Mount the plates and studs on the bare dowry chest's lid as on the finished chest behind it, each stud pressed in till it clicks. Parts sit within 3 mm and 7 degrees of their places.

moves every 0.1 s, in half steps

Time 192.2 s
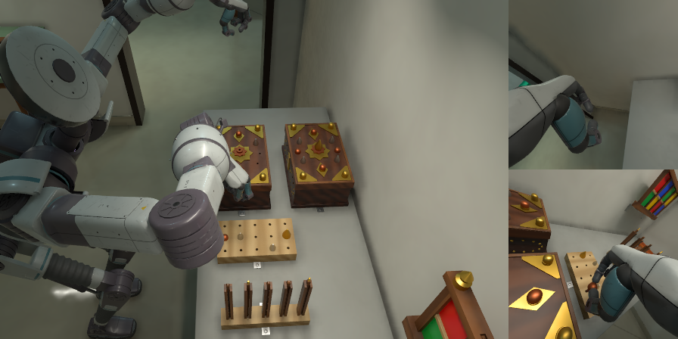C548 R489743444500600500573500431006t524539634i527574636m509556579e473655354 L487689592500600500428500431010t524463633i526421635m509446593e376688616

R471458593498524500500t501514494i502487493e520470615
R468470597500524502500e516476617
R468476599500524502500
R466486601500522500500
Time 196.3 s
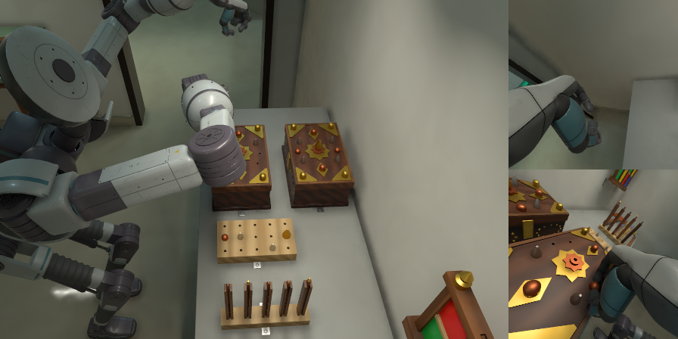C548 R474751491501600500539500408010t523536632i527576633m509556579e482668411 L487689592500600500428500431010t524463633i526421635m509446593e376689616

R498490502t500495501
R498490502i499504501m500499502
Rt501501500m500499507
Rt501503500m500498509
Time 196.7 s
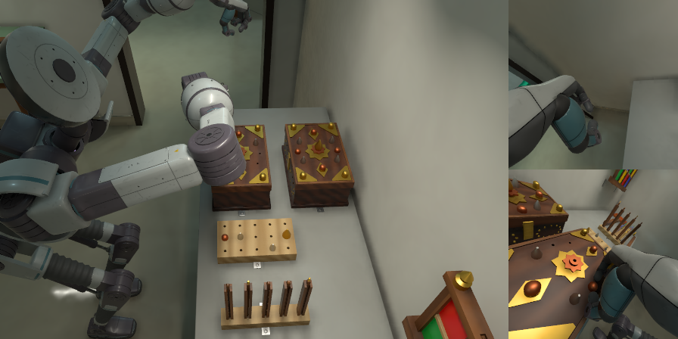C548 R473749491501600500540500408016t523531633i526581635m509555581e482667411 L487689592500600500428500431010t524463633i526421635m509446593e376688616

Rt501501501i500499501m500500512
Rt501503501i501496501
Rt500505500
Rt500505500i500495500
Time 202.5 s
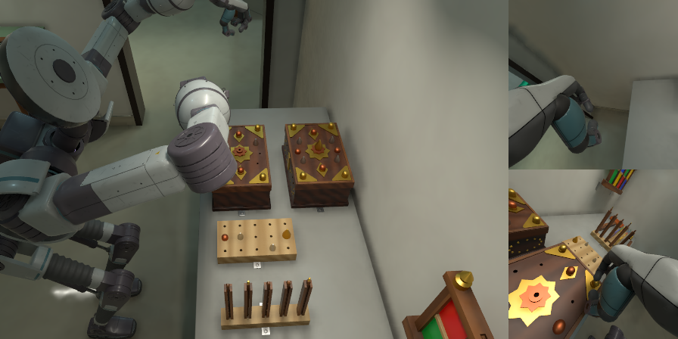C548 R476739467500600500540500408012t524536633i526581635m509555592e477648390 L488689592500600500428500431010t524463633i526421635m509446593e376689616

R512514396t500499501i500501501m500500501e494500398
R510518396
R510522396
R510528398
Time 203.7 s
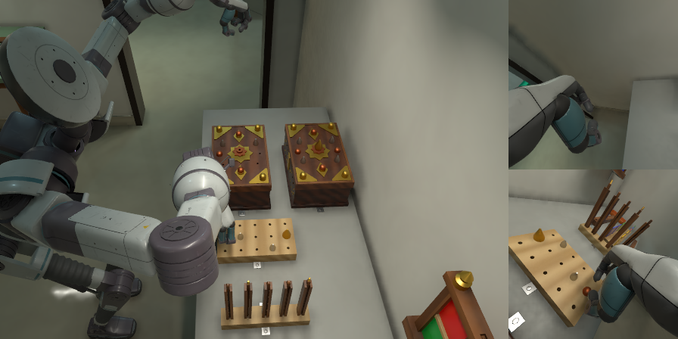C548 R481764419500600500540500408013t524535634i526581636m509555593e471663342 L488689592500600500428500431010t524463633i526421635m509446593e376689616

hold
hold
hold
hold
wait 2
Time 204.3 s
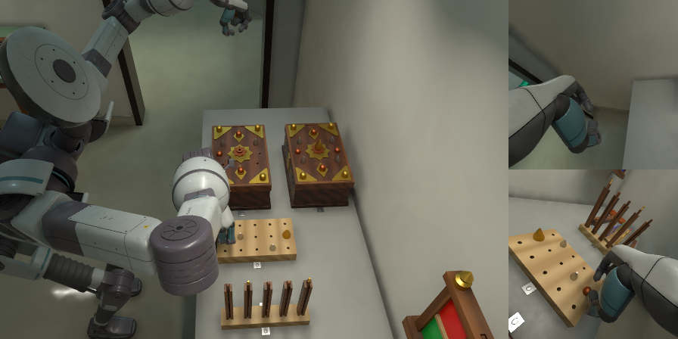C548 R481764419500600500539500408013t524535634i526581636m509555593e471663342 L488689592500600500428500431010t524463633i526421635m509446593e376689616

R500516500
R500532500
R500538500
R500532500e510516512
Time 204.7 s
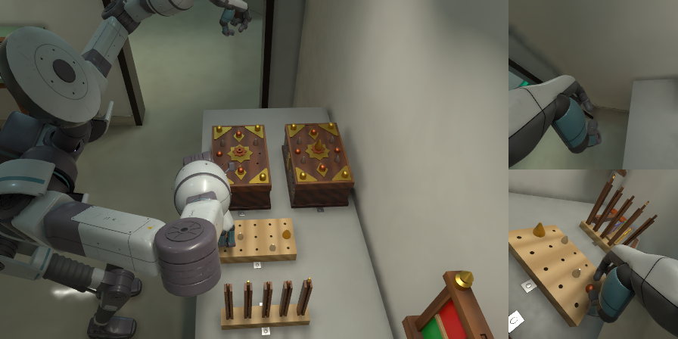C548 R481769419500600500539500408013t524535634i526581636m509555593e473667343 L488689592500600500428500431010t524463633i526421635m509446593e376689616

R498520500
hold
hold
Rt500502500i500498500
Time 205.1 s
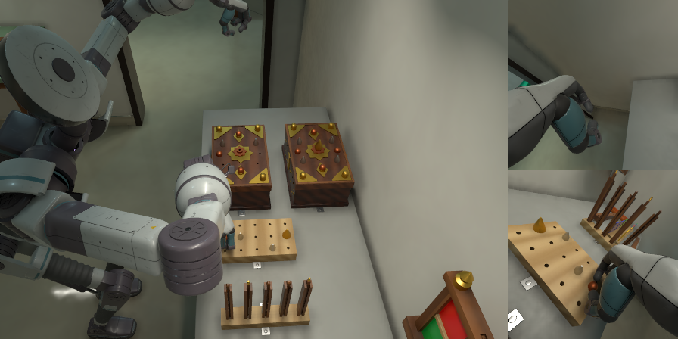C548 R481772419500600500539500408013t524535634i526581636m509555593e474668344 L487689592500600500428500431010t524463633i526421635m509446593e376688616

Rt500505500i500495500
Ri501494500
Ri501494500
Ri501494500
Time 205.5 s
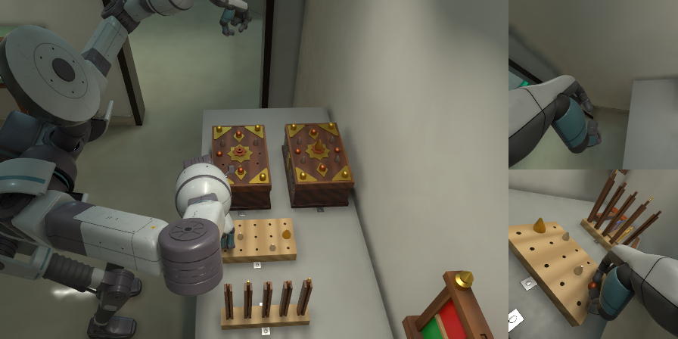C548 R481772419500600500539500408006t524539634i527576636m509555593e474668344 L487689592500600500428500431010t524463633i526421635m509446593e376688616

Rt500501498i500496498m500500499
Rt501507495i501492495m500499496
Rt501512493i502489492
Ri502490494m500500496
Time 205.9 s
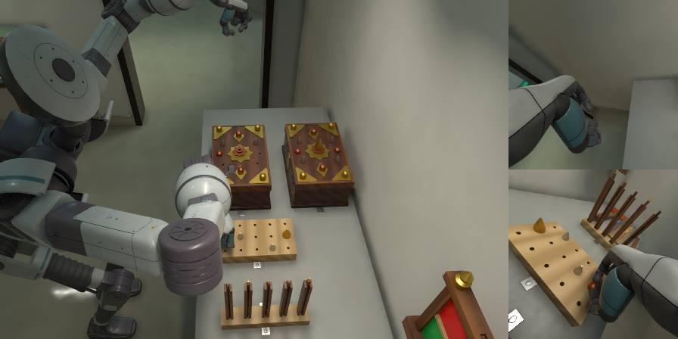C548 R481772419500600500539500408005t524538633i527574635m509554590e474668344 L488689592500600500428500431010t524463633i526421635m509446593e376688616

Rt501515494i502487494m500500496
Rm500500496
Rt502514494m500500496
Rt502514494m500500496
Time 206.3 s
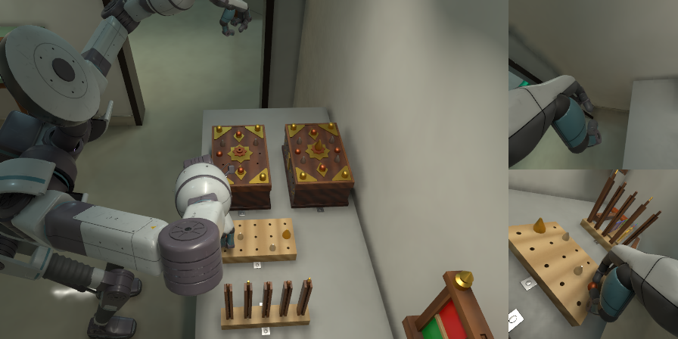C548 R481772419500600500539500408005t524539633i527574635m509554585e474668344 L487689592500600500428500431010t524463633i526421635m509446593e376688616

R500496500
R502478500m500500496
R502454502
R504430510500506500500
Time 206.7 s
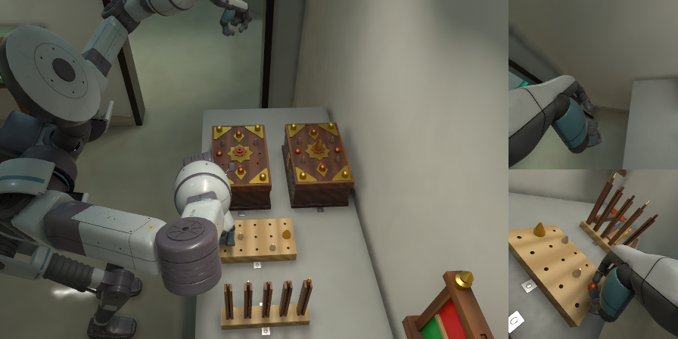C548 R481767419500600500539500408005t524539633i527574636m509554580e472665343 L488689592500600500428500431010t524463633i526421635m509446593e376688616

R509420524500514500500m500501498e489452516
R518420547500520500500e500454544
R528426567500522500500e510460564
R533436581500522502500e517470579
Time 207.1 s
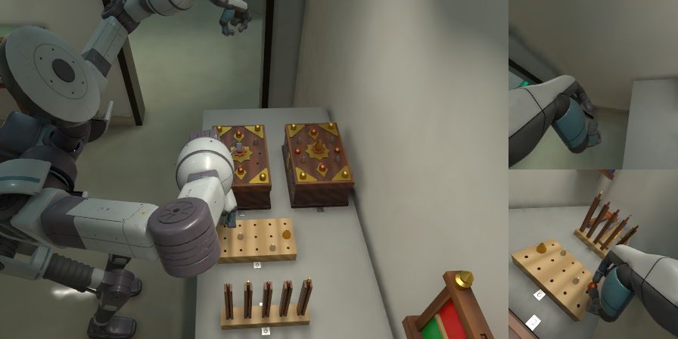C548 R484751427501600500528500404005t524539633i527574636m509555579e472656350 L487689592500600500428500431010t524463633i526421635m509446593e376688616

R535446587500522502500e519476589
R535454591500524500500
R535460595500524500500
R537466595500524500500e508472606
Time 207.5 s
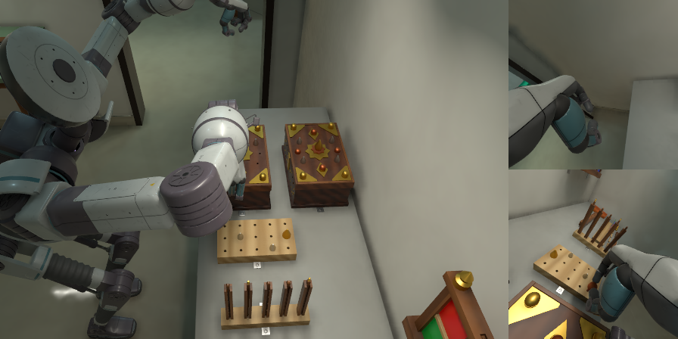C548 R491740446500600500511500401005t524539633i527574636m509555579e476652369 L487689592500600500428500431010t524463633i526421635m509446593e376689616

R536472597500522500500e498460614
R536474599500522498500e498474610
R536478599500522498500e504500604
R540486600500522498500e506516602
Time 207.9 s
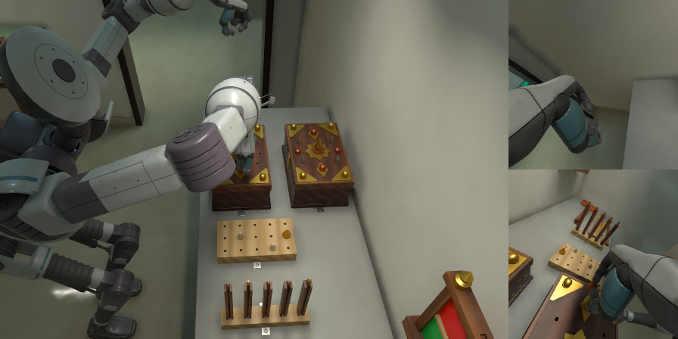C548 R499735467500600499494499400005t524539633i527574636m509555579e476648392 L487689592500600500428500431010t524463633i526421635m509446593e376689616

R540494600502522500500e506528600
R538504599502524498500e512552599
R535514595500522498500e519582585
R525530571500518498500e518580567
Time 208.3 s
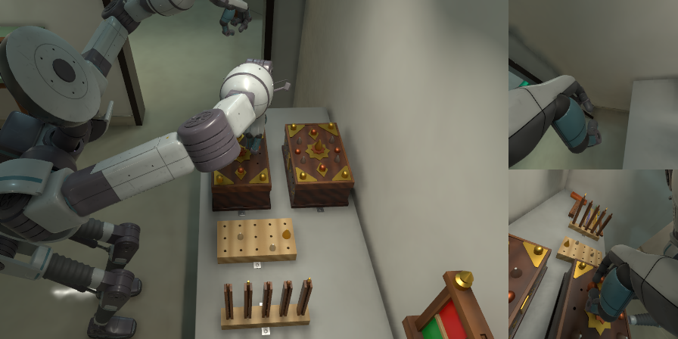C548 R506734485500600499480499402005t524539633i527574636m509555579e479658413 L487689592500600500428500431010t524463633i526421635m509446593e376688616

R516540543502514498500e511556540
R509526518502508498500e505530518
R502510504e502510504
hold
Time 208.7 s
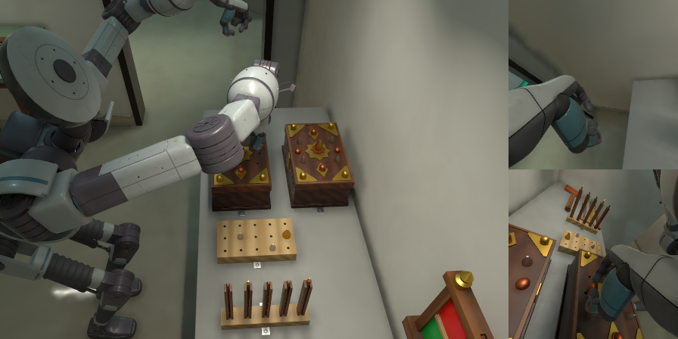C548 R509741494499600499471499404005t524539633i527574636m509555579e480667419 L488689592500600500428500431010t524463633i526421635m509446593e376689616

hold
hold
hold
hold
hold
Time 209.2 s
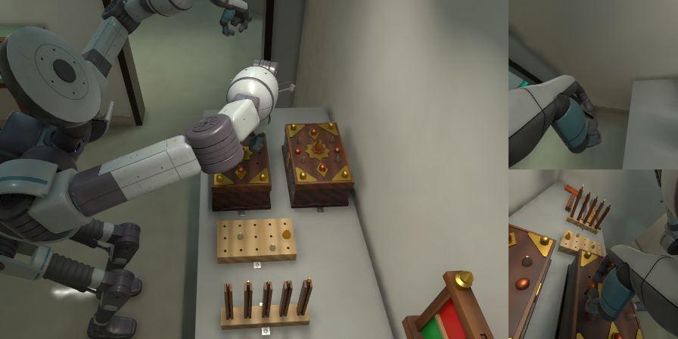C548 R509740494500600500471500404005t524539633i527574636m509555579e480666419 L488689592500600500428500431010t524463633i526421635m509446593e376689616

R498508502
R498518504e506522498
R498524502
R502522500
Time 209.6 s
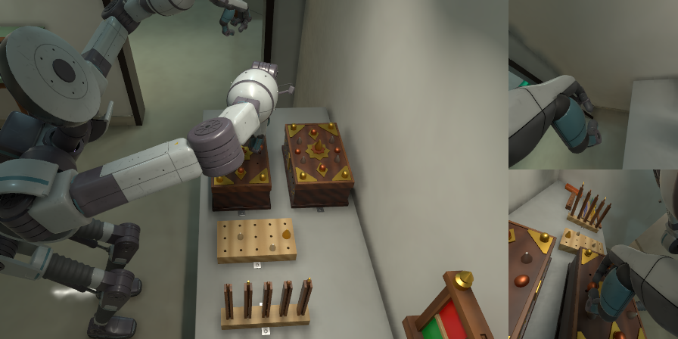C548 R508743494500600500472500404005t524539633i527574636m509555579e481669418 L487689592500600500428500431010t524463633i526421635m509446593e376689616

hold
R500504500
hold
hold
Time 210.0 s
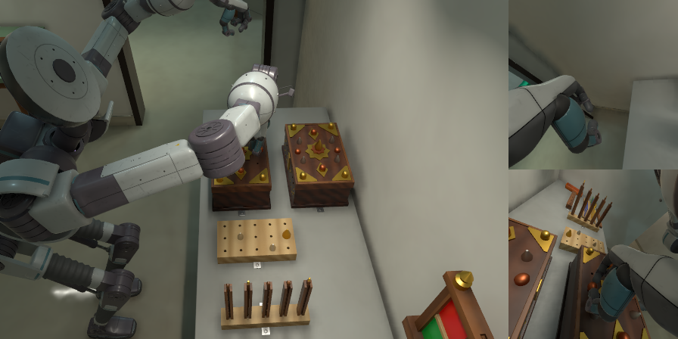C548 R509745494500600500472500404005t524539633i527574636m509555579e481670419 L487689592500600500428500431010t524463633i526421635m509446593e376689616

R500516500t503517492i503484492
R500534500t504524487i505478486m500500501e508536498 Le500498500
R500544500t504525486i505477485e512546496
R500540500t504527485i505475484e508536498
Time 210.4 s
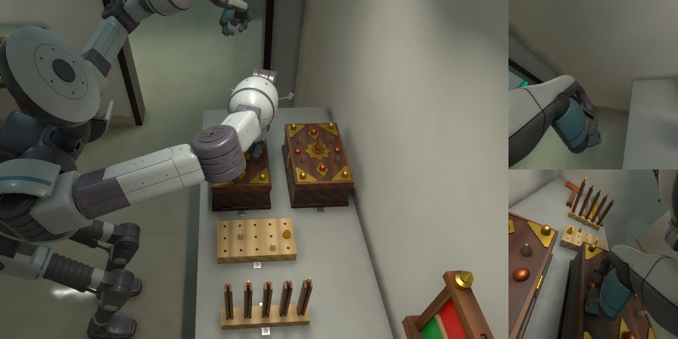C548 R509749494500600500471500404005t524539633i527574635m509555579e483675418 L487689592500600500428500431010t524463633i526421635m509446593e376688616

R500532500t503527486m500501499
hold
hold
R502520500
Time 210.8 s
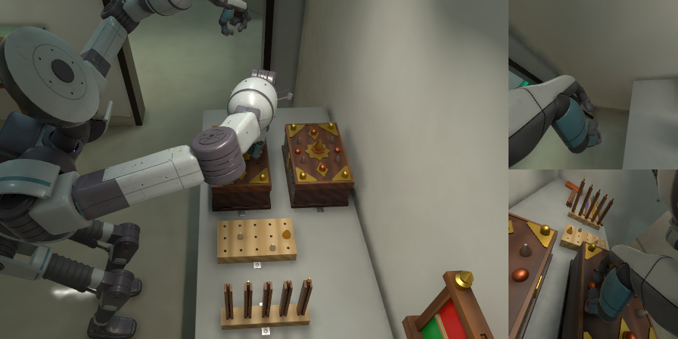C548 R508750494501600500471500404006t525538633i528574635m509556578e483676418 L487689592500600500428500431010t524463633i526421635m509446593e376689616

R502508500
R502502500
R500496500e498492500
R500496500e498492502
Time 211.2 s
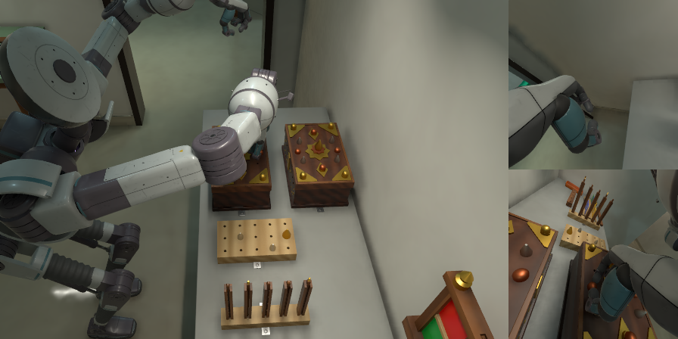C548 R508749494500600500471500404005t524539634i528574636m509556578e483675418 L488689592500600500428500431010t524463633i526421635m509446593e376689616

Re498492504
hold
hold
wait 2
Rt502521489i503480488
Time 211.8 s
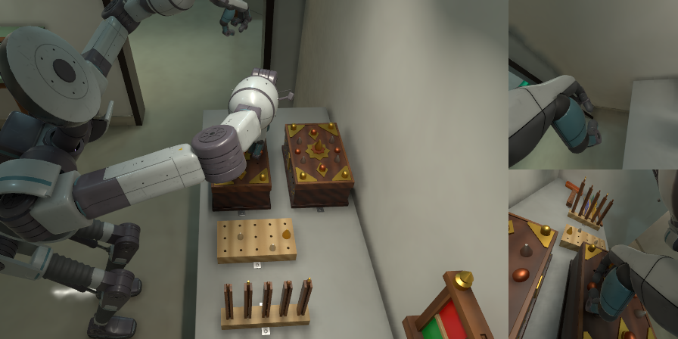C548 R508749494500600500471500404005t524539634i528574636m509556578e482674418 L488689592500600500428500431010t524463633i526421635m509446593e376688616

Rt501507497i501493497
Rt500499500i499500500
Ri500501500
R500500500t500499500
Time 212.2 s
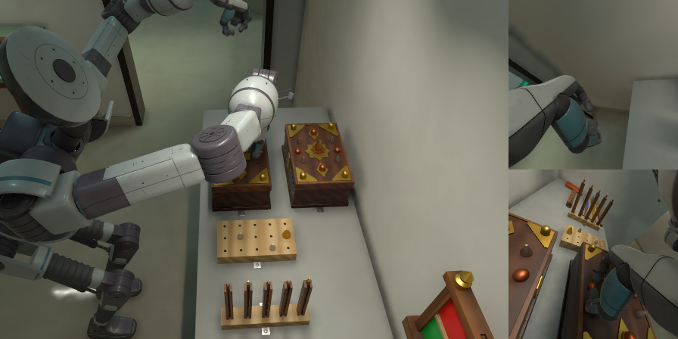C548 R508749494500600500471500404006t524538634i527574637m509556578e482674418 L488689592500600500428500431010t524463633i526421635m509446593e376688616

Rt500498500i500502500
Rt500496500i499504500
Rt500494499i498508499m500499504
Rm500498509
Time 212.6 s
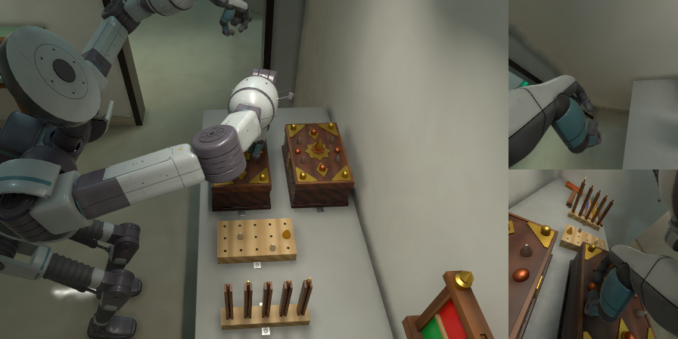C548 R508749494500600500472500404014t524534634i526580636m509556580e482674418 L488689592500600500428500431010t524463633i526421635m509446593e376688616

Rt500499499m500498509
Rm500499509
Rm500500506
R500496500
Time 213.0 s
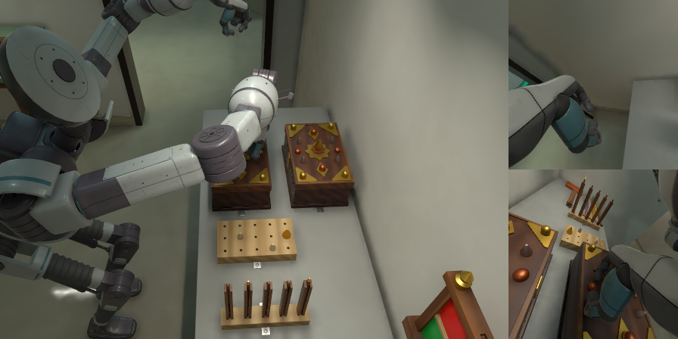C548 R508749494500600500472500404014t524534633i526583636m509554591e482674418 L487689592500600500428500431010t524463633i526421635m509446593e376688616

R500474498e496480500
R502454490500496500500m500500501e490454494
R505454460500484500500
R509468428500470500500t500501500i500498500e495438430
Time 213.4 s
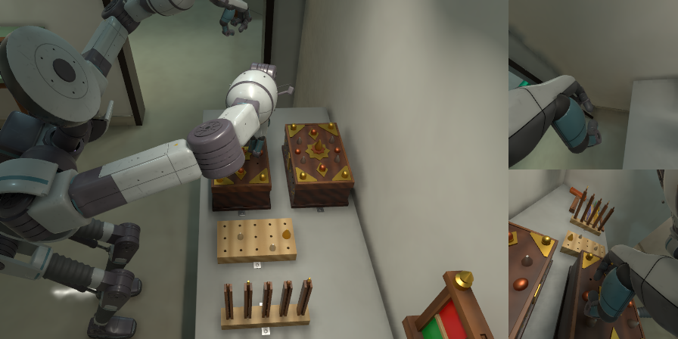C548 R509741489500600500479500402014t524534633i526583636m509554592e481667415 L487690592500600500428500431010t524463633i526421635m509446593e376688616

R513482408500464500500i500498499e487422417
R514486402500462500500t501506498i501494497m500500498e483424415
R512494402500462500500t500501500i500499500m499500500e489452406
R512496404500462500500t500503499i500496499m500500499e494474400
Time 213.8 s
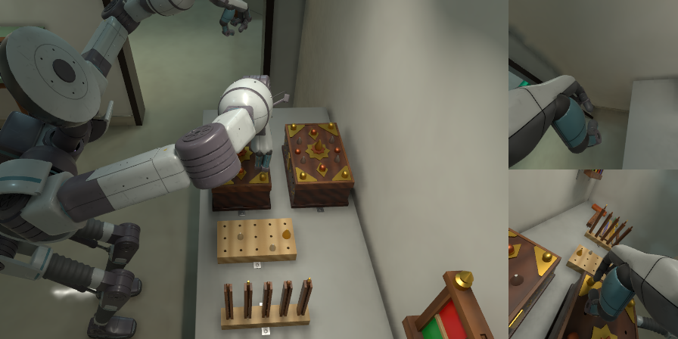C548 R512739469500600500506500400009t524537632i526579634m508554592e479654397 L487689592500600500428500431010t524463633i526421635m509446593e376688616

R514500404498464500500t500498501i500502501m500500501e492482400
R514504404498464500500t500499501e486482397
R512506404500462500500e482486395
R512510404500462500500e478492391
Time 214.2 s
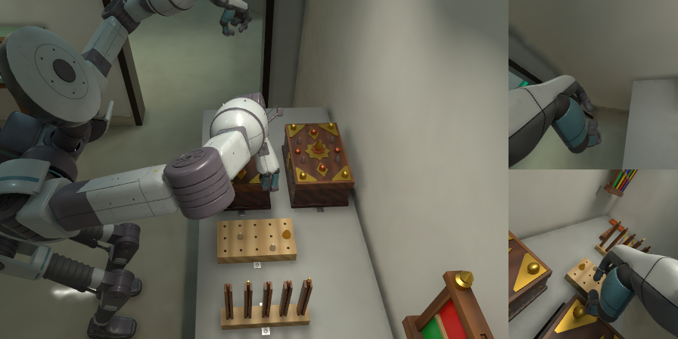C548 R515740449500600500533500406011t524536633i526580635m509554592e476650375 L488689592500600500428500431010t524463633i526421635m509446593e376688616

R512512404500464500500e478506389
R512516404500464500500e476520383
R511524406500462500500
R511530408500462500500
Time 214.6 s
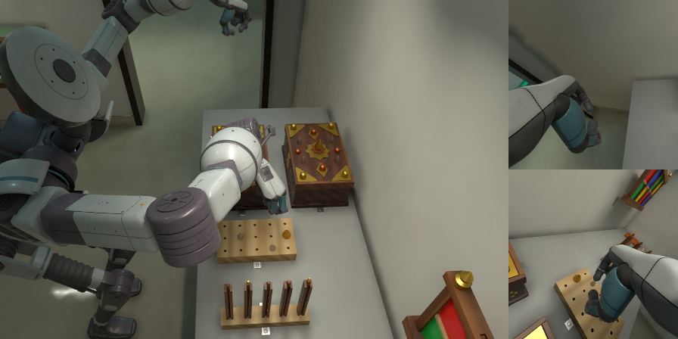C548 R517744429500600500557500418011t524536633i526580635m509554592e471653351 L488689592500600500428500431010t524463633i526421635m509446593e376688616

R511536412500464500500
R511546416500464500500e464546397
R509562428500462500500e467560405
R506572440500464498500e471578411
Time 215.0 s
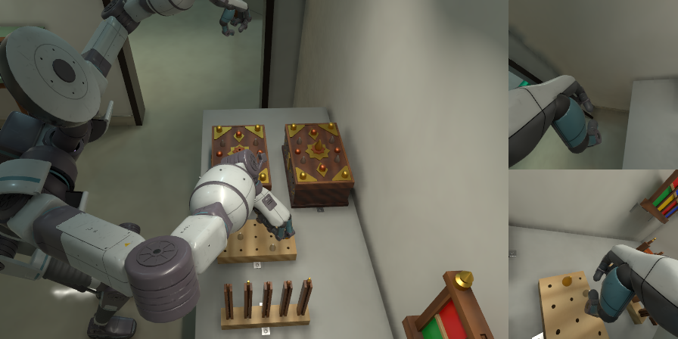C548 R520755413500600500577500436011t524536633i526580635m509554592e464662330 L487689592500600500428500431010t524463633i526421635m509446593e376689616

R503568462500470498500e480572435
R501556480500478498500
R500532496500486500500
hold
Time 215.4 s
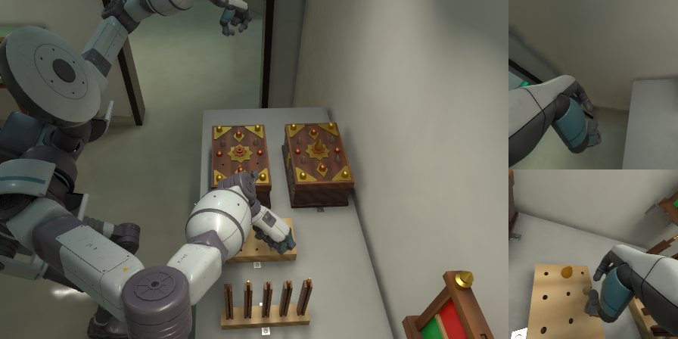C548 R520764409500600499586500448011t524536633i526580635m509554592e461672320 L488689592500600500428500431010t524463633i526421635m509446593e376688616

hold
hold
hold
hold
hold
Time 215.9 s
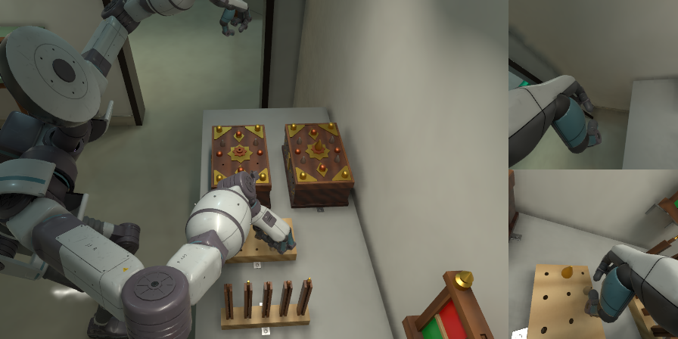C548 R520764409500600500585500448011t524536633i526580635m509554592e461672320 L488689592500600500428500431010t524463633i526421635m509446593e376688616

R500516500
R500532500
R500540500
R500534500
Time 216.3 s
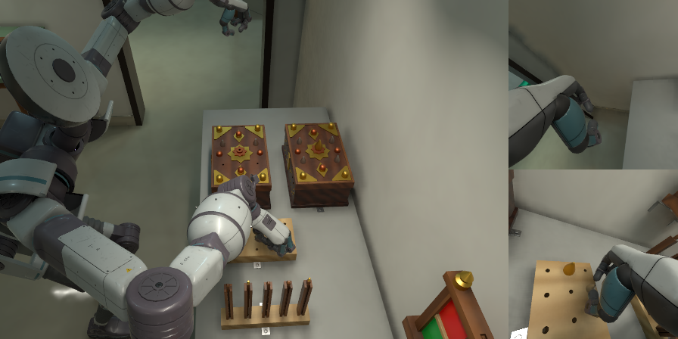C548 R520769409500600500585500448011t524536633i526580635m509554592e462675321 L487689592500600500428500431010t524463633i526421635m509446593e376688616

R500520500
R500506500
hold
Rt500502500i500499501
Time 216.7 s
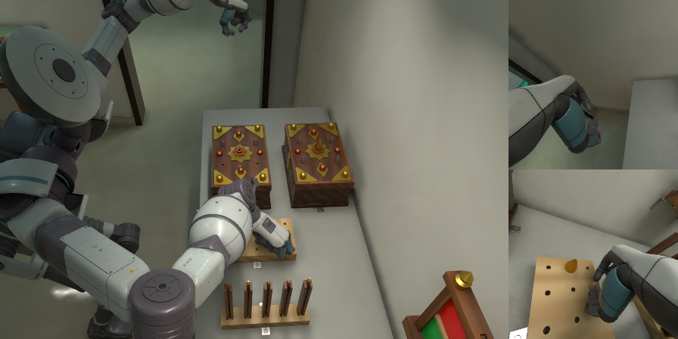C548 R520772409500600500585500448011t524536633i526580635m509554592e462677321 L487689592500600500428500431010t524463633i526421635m509446593e376688616

Rt500505500i500496501
Rt500505500
Ri501495500
Rt500498500i501495500
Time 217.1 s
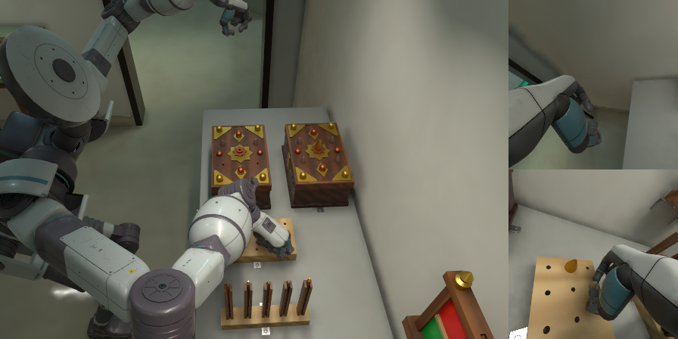C548 R520772409500600500585500448005t524540634i527576636m509554592e462677321 L487689592500600500428500431010t524463633i526421635m509446593e376688616

Rt500502498i500496498m500500499
Rt501508496i501492496m500500496
Rt501508496i501495496
Rt501507498i501495498m500500496
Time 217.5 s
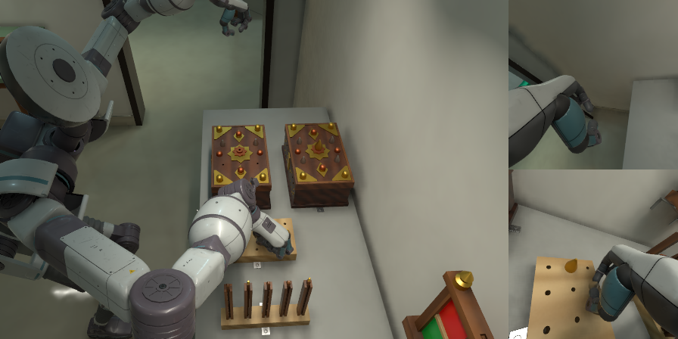C548 R520772409500600500585500448003t524540633i527574635m509554589e462677321 L488689592500600500428500431010t524463633i526421635m509446593e376688616

Rm500500496
Rm500500496
Ri501494498m500500496
hold
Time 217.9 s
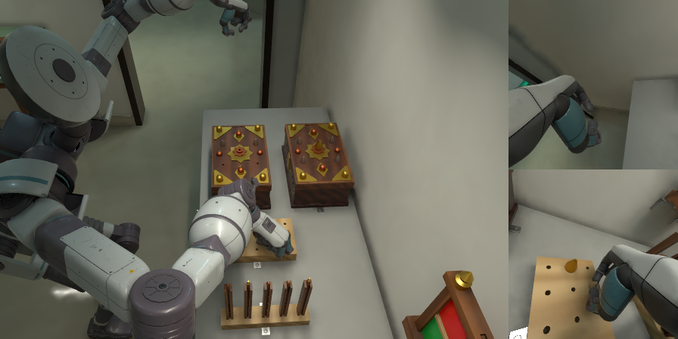C548 R520772409500600500585500448003t524541633i527574635m509554584e462677321 L487689592500600500428500431010t524463633i526421635m509446593e376688616

R500496500m500500496
R500478500
R500454502
R496432510500498500500m500501498e488464498
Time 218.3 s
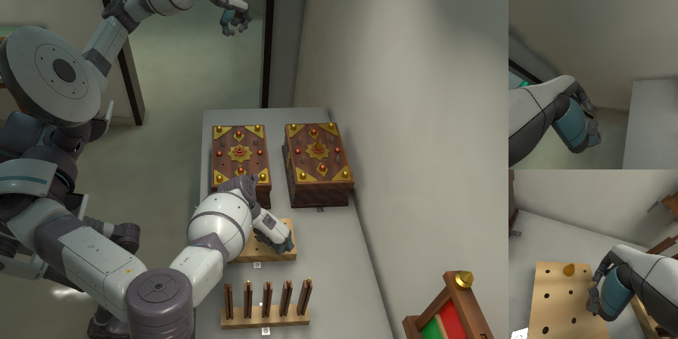C548 R520766410500600500585500448003t524541633i527574635m509554581e461675320 L488689592500600500428500431010t524463633i526421635m509446593e376688616

R487422520500494500500e488454504
R476422541500490500500t501507497m500501498
R464428563500488500500t501508496i501492496m500501499
R455440576500488500500t501509496i501491496
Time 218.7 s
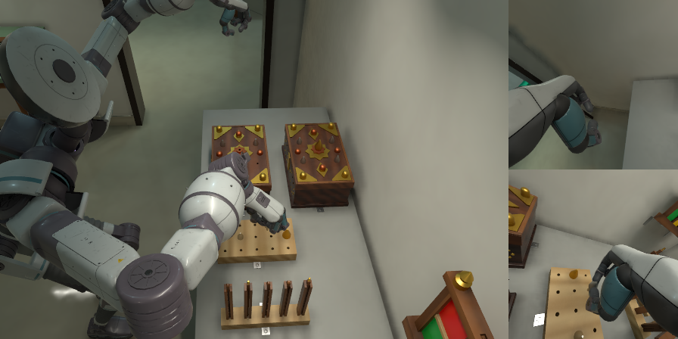C548 R514750419501600500589499454004t524541633i527574635m509556578e461666323 L487689592500600500428500431010t524463633i526421635m509446593e376688616

R453450582500490500500t501511495i502490495e522462553
R451460586500488502500t501512494i502489494e524460559
R449464586500488502500t502513494i503487494
R447470588500488500500
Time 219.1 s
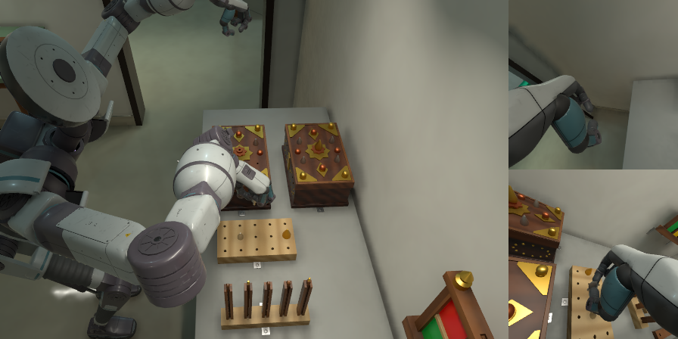C548 R503742437501600500592499462004t524541633i527574635m509556578e465658335 L487689592500600500428500431010t524463633i526421635m509446593e376688616

R447476590500488500500t502514494
R447480590502488502500i501487493e525476577
R447482590502488502500e523476581
R447484592500488500500e523476585
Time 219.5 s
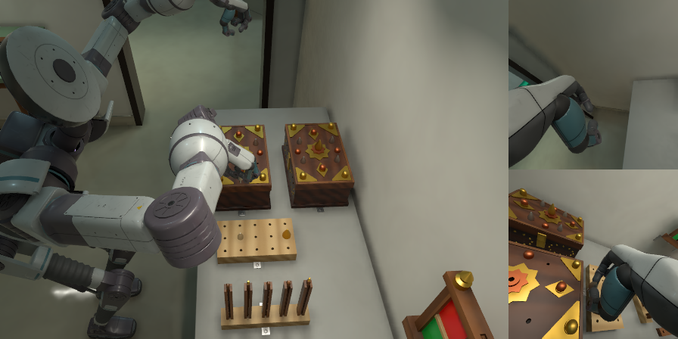C548 R492738455501600500595499470004t524541633i527574635m509556578e471653351 L488689592500600500428500431010t524463633i526421635m509446593e376688616

R445490592500488500500e523482591
R445498592500490502500e523490593
R449504588502490502500e519494589
R459516571502490500500e515500573
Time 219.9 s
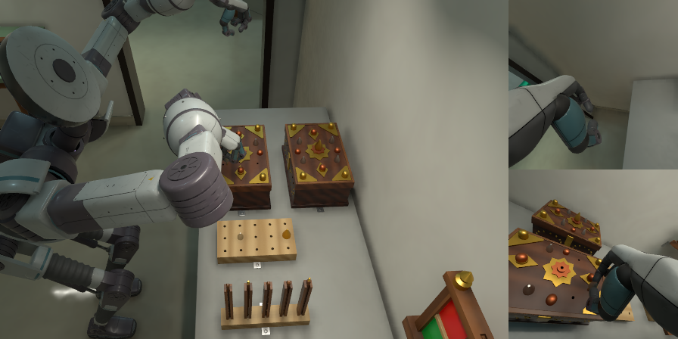C548 R481738474500600500597499477004t524541633i527574635m509556578e475650370 L488689592500600500428500431010t524463633i526421635m509446593e376688616

R470522549502492500500
R485518523
hold
R500500498
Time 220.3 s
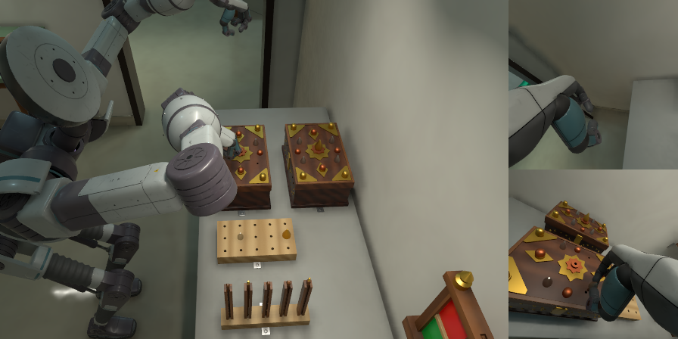C548 R478741479500600500598500480004t524541633i527574635m509556578e477651378 L488689592500600500428500431010t524463633i526421635m509446593e376688616

hold
hold
hold
hold
hold
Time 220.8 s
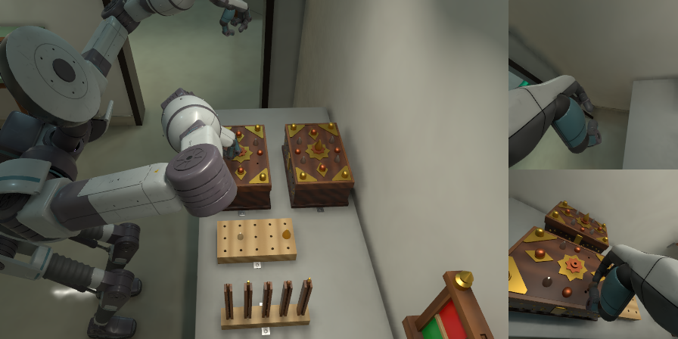C548 R478741479500600500598500480004t524541633i527574635m509556578e477651377 L487689592500600500428500431010t524463633i526421635m509446593e376688616

R502510498
R502518498
R502524498
R500524500
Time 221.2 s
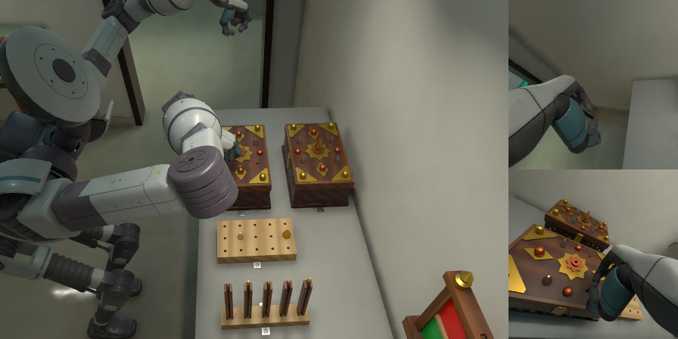C548 R479744478500600500598500480004t524541633i527574635m509556578e478653378 L488689592500600500428500431010t524463633i526421635m509446593e376688616

R500516500
R500506500
hold
hold
